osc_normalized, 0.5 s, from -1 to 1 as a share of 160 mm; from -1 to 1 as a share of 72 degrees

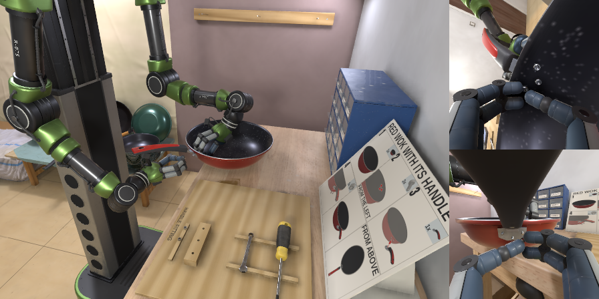R 302 -11 938, 70 67 24, 67 -74 9, 0, tips 0 -8 129, 12 8 131, -12 4 129. L 335 18 947, -47 -77 -43, 0 49 -87, 1, tips 0 10 128, 12 -10 130, -12 -7 130. Base. Camera 699 -742 1439, -29 82 -49, 94 34 2

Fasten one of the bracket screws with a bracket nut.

[0.000, 0.000, 0.000, 0.000, 0.000, 0.000, 1.00, 0.000, 0.000, 0.000, 0.000, 0.000, 0.000, 0.000, 0.000, 0.000, 0.000, 0.000, 0.000, 0.000, 0.000, 0.000, 1.00, 0.000, -0.054, -0.033, 0.000, 0.044, -0.022, 0.000, 0.018, -0.021, 0.000, 0.000, 0.000]
